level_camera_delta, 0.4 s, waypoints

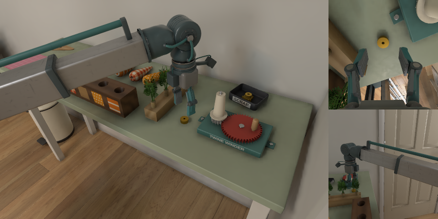R 34 424 536, 0 100 0, 51 0 -86, 57. Base. Camera 492, -4 63 77, 100 7 0

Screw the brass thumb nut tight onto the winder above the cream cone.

R500550499500500500486 B500500500
